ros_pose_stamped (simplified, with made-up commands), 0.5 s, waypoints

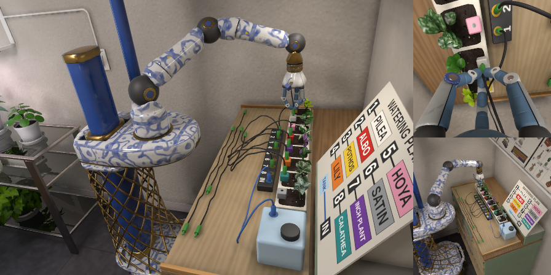R 584 247 128, 2 -1 -100, -74 67 -2, 3, tips 0 -9 146, 10 6 147, -7 4 146. Base. Camera 622 -910 661, -31 81 -50, 95 29 -11
pose: {position: {x: 0.5841, y: 0.2473, z: 0.1283}, orientation: {x: -0.404, y: 0.915, z: -0.008, w: 0.005}}
gripper: {position: 0.0034}
thumb: {thumb_x: 0.0000, thumb_y: -0.0093, thumb_z: 0.1458}
index: {index_x: 0.0097, index_y: 0.0059, index_z: 0.1467}
middle: {middle_x: -0.0074, middle_y: 0.0040, middle_z: 0.1464}
base: {forward: 0.0000, left: 0.0000, turn_left: 0.000}

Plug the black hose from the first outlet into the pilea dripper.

pose: {position: {x: 0.5840, y: 0.2475, z: 0.1160}, orientation: {x: -0.404, y: 0.915, z: -0.008, w: 0.003}}
gripper: {position: 0.0000}
thumb: {thumb_x: 0.0000, thumb_y: -0.0043, thumb_z: 0.1434}
index: {index_x: 0.0016, index_y: 0.0013, index_z: 0.1426}
middle: {middle_x: -0.0006, middle_y: 0.0003, middle_z: 0.1426}
base: {forward: 0.0001, left: 0.0000, turn_left: 0.000}
